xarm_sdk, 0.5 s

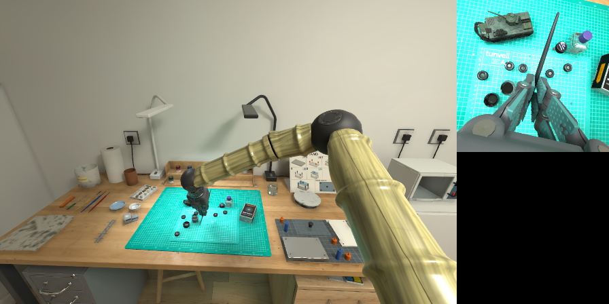R 817 -10 84, 37 -15 -92, -37 -93 0, 7. Base. Camera 142 -15 645, 91 -15 -38, -16 -99 0
arm.set_servo_cartesian([817.3, -10.0, 84.1, 179.9, -23.6, -21.9])
arm.set_gripper_position(52)
base.move(0.0, 0.0, 0.0)

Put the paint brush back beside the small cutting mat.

arm.set_servo_cartesian([784.5, -28.6, 68.7, 179.9, -8.3, -55.3])
arm.set_gripper_position(0)
